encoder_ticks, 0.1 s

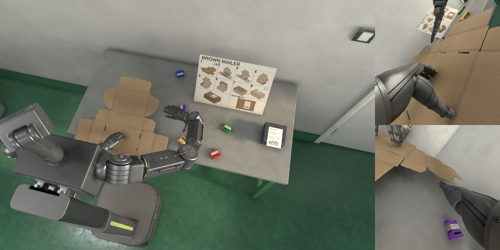R joints 39 48 -63 59 131 -50 -95, 522 -280 811, 10 25 -96, 39 88 27, 24, tips 47 87 62, 22 120 82, 4 129 86, -15 122 82, -33 101 75. L joints 8 31 -80 114 -40 -60 63, 309 1 795, 35 -1 -94, -81 50 -31, 81, tips 13 12 103, 18 -89 104, 4 -90 105, -11 -90 102, -24 -88 86. Torso joints 801. Base. Camera -117 -547 2237, 39 12 -91, 24 -97 -3
2496,2599,1335,2722,3539,1478,962,24,47,87,62,22,120,82,4,129,86,-15,122,82,-33,101,75,2143,2404,1143,3347,1598,1362,2769,81,13,12,103,18,-89,104,4,-90,105,-11,-90,102,-24,-88,86,801,0,0,2048

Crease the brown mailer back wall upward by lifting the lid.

2490,2508,1395,2561,3606,1378,823,25,47,87,62,22,121,81,4,129,86,-15,122,81,-33,102,72,2112,2400,1118,3302,1402,1371,2862,81,13,9,104,18,-89,104,4,-91,105,-11,-90,102,-24,-88,86,801,0,0,2048
